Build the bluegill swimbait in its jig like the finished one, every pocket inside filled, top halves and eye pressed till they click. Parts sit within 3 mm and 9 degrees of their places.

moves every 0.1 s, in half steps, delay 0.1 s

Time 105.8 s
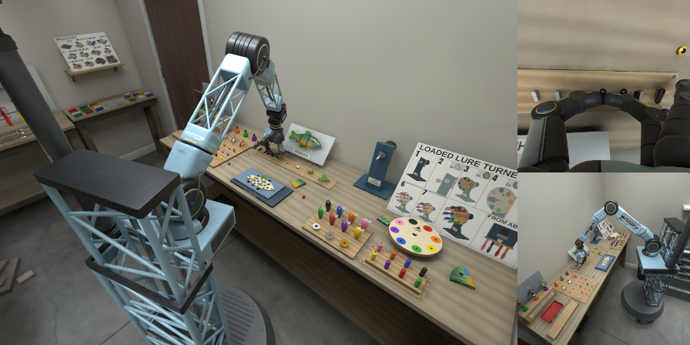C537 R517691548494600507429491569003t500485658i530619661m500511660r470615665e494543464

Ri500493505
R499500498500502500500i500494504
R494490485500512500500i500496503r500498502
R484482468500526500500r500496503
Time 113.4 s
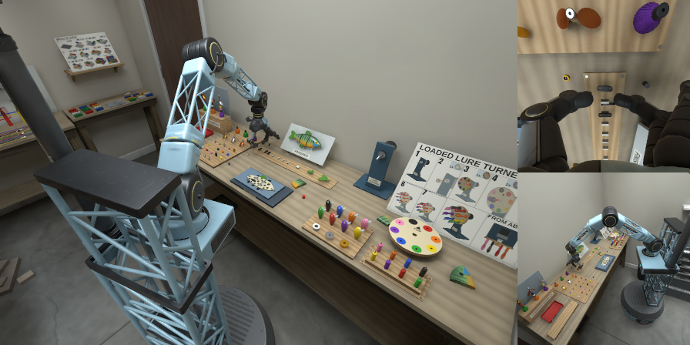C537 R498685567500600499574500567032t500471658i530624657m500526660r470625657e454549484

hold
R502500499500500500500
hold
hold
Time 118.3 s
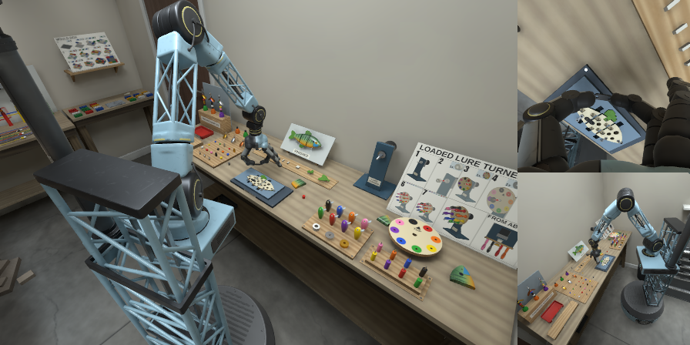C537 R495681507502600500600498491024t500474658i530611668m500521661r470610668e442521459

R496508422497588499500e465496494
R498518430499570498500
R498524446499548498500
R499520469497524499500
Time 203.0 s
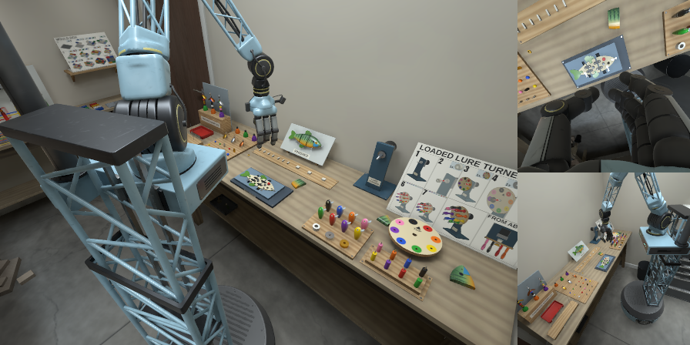C537 R502624477500600500538500407015t500480676i530532685m500518678r470528685e436463454

R498500501i500492497r500480495 B500500531
Ri500493497r500480493 B500500539
Ri500494497r500481492 B500500545
R498498501i500494497r500482491 B500500552
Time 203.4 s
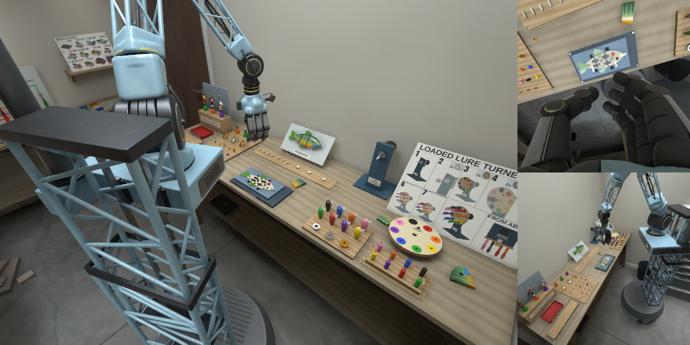C537 R491624484500600500547500412016t500479676i530523681m500518678r470504677e428463454

Ri500496497r500486492 B500500558
Rr500490493 B500500565
Rr500493494 B500500570
Rr500495494 B500500574
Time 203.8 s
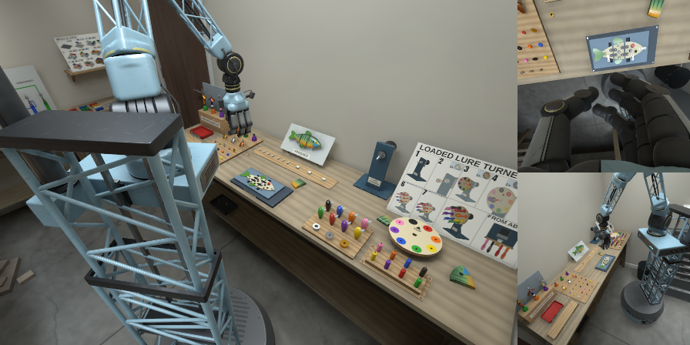C537 R469623493500600499562500421016t500479676i530519678m500518678r470489668e412463452

R499500498r500496494 B500500577
Rr500496494 B500500580
Rr500496494 B500500583
Rr500497494 B500500585
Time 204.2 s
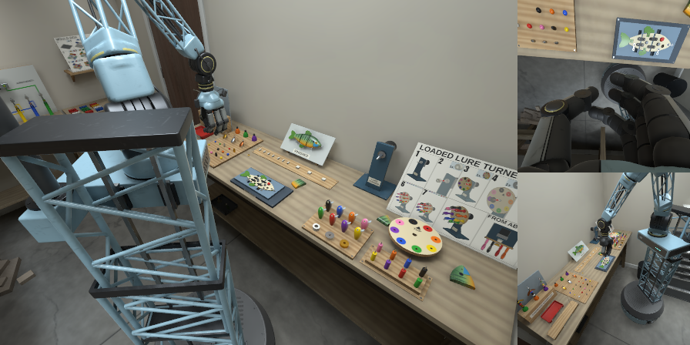C537 R441623497500600499578500437016t500479676i530519678m500518678r470483660e394463445

R500500500r500497494 B500500586
Rr500497494 B500500585
Rr500498494 B500500584
Rr500498494 B500500582
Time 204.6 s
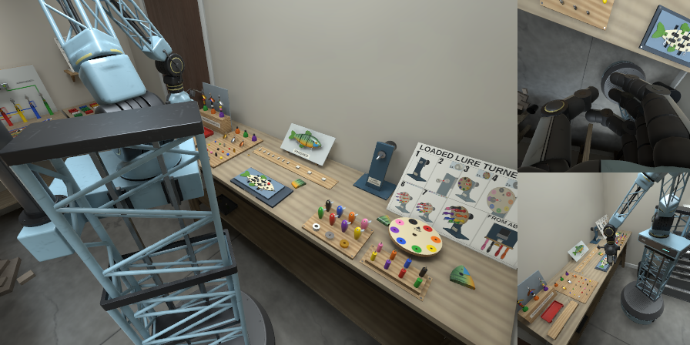C537 R410624496500600499590499457016t500479676i530519678m500518678r470480652e377463434

Rr500498494 B500500580
Rr500498494 B500500577
Rr500498494 B500500574
Rr500499494 B500500569
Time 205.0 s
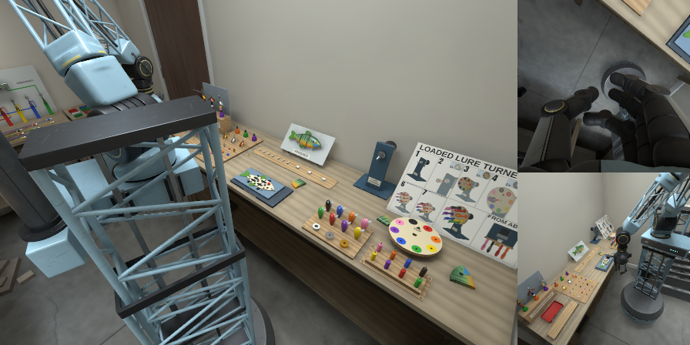C537 R383624488500600500598499478016t500479676i530519678m500518678r470477644e364463420

Rr500499494 B500500564
Rr500499494 B500500558
Rr500499494 B500500551
Rr500500494 B500500544
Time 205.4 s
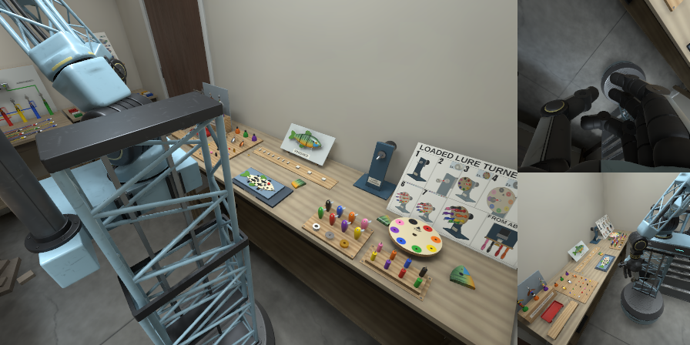C537 R364624478501600500600499494016t500479676i530519678m500518678r470476637e357463408

Rr500500494 B500500537
R501500502r500500495 B500500530
B500500522
R503500501r500500499 B500500514
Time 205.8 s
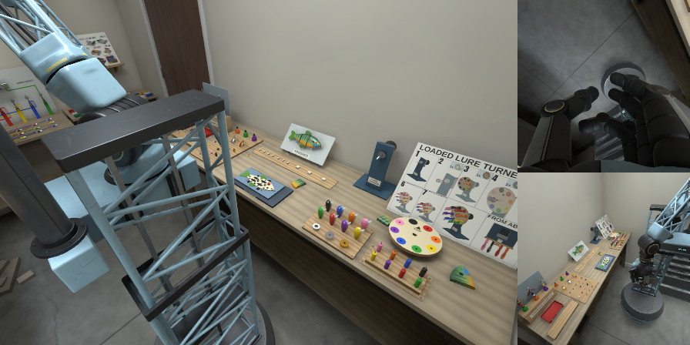C537 R354624471501600500600499503016t500479676i530519678m500518678r470476630e353463402

R504500503
B503500501
B510500500
B518500500
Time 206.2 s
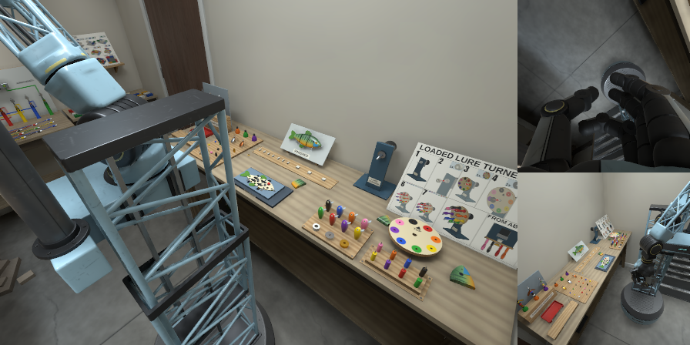C537 R353623471500600500600500504016t500479676i530519678m500518678r470476630e352463402

B526500500
R498500501 B534500500
B541500500
B547500500
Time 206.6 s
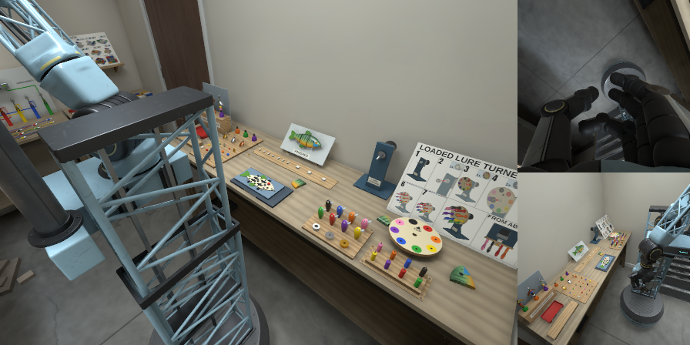C537 R343623480500600500600500505016t500479676i530519678m500518678r470476630e343462410

R498502501500500500500 B553500500
B559500501
B564500501
B569500501
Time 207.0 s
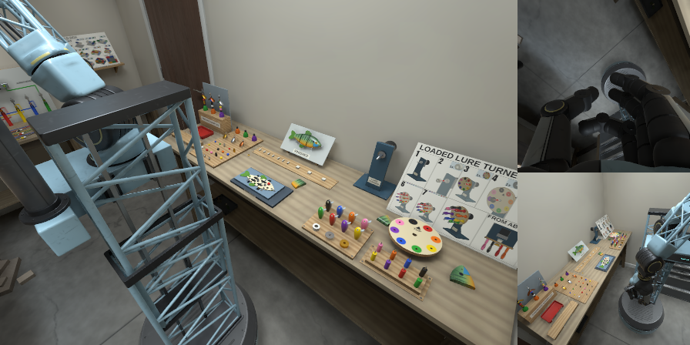C537 R326624495500600500600500505016t500479676i530519678m500518678r470476630e326462426

B572500501
B575500501
B576500501
B578500501
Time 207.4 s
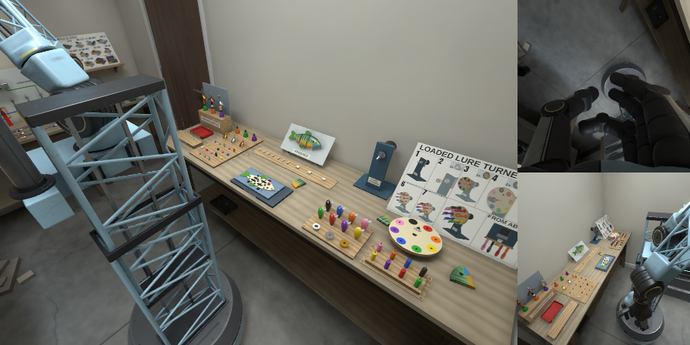C537 R303624515500600500600500505016t500479676i530519678m500518678r470476630e304462446

B578500501
B578500501
B576500501
B574500501
